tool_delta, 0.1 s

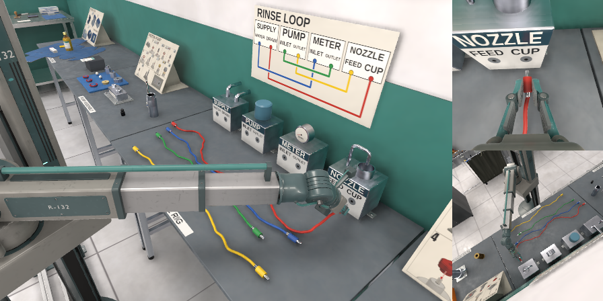R 352 659 651, 55 73 41, 59 0 -81, 16. Base. Camera 726, 0 56 83, 100 0 0

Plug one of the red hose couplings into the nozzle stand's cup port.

R507500507500500500484 B500500500
